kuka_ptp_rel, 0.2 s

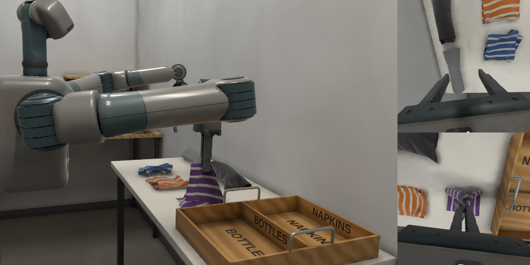R joints 99 17 -91 99 -81 90 -96, 570 -8 130, 0 0 -100, -5 -100 0, 8. L joints 103 57 -92 79 92 -91 -68, 689 489 187, 17 0 -99, -99 0 -17, 90. Torso joints 605. Base. Camera 49 -1138 445, 39 91 -16, 92 -39 4

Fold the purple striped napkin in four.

R: PTP_REL {A1 -0.99, A2 -0.81, A3 -0.82, A4 -3.87, A5 -0.97, A6 -0.61, A7 -3.13}
R: GRIP(5.3)
